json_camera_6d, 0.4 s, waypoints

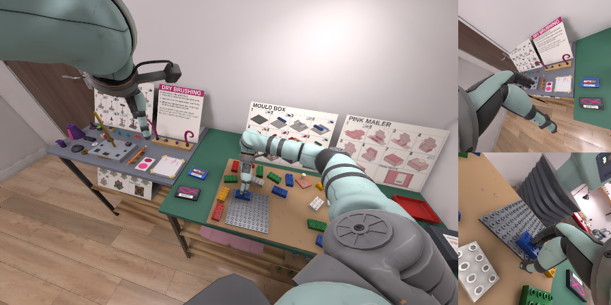R 66 148 655, -7 76 65, -20 63 -75, 41, tips 13 13 105, 17 67 105, 3 66 106. L -196 -66 345, -6 74 67, 52 60 -61, 81, tips 13 10 103, 18 -89 104, 3 -90 105. Base. Camera 594, 6 -74 -67
{"right": {"position": [0.066, 0.148, 0.655], "rotation": [0.978, 0.179, -0.105, -0.196, 0.628, -0.753], "gripper": 0.041, "thumb": [0.013, 0.013, 0.105], "index": [0.017, 0.067, 0.105], "middle": [0.003, 0.066, 0.106]}, "left": {"position": [-0.196, -0.066, 0.345], "rotation": [0.854, -0.313, 0.415, 0.517, 0.599, -0.612], "gripper": 0.081, "thumb": [0.013, 0.010, 0.103], "index": [0.018, -0.089, 0.104], "middle": [0.003, -0.090, 0.105]}, "base": [0.000, 0.000, 0.000]}

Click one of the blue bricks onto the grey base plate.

{"right": {"position": [0.066, 0.148, 0.655], "rotation": [0.978, 0.177, -0.107, -0.197, 0.636, -0.746], "gripper": 0.044, "thumb": [0.013, 0.012, 0.105], "index": [0.017, 0.069, 0.105], "middle": [0.003, 0.070, 0.108]}, "left": {"position": [-0.196, -0.065, 0.345], "rotation": [0.854, -0.314, 0.415, 0.517, 0.599, -0.612], "gripper": 0.081, "thumb": [0.013, 0.010, 0.103], "index": [0.018, -0.089, 0.104], "middle": [0.003, -0.090, 0.105]}, "base": [0.000, 0.000, 0.000]}
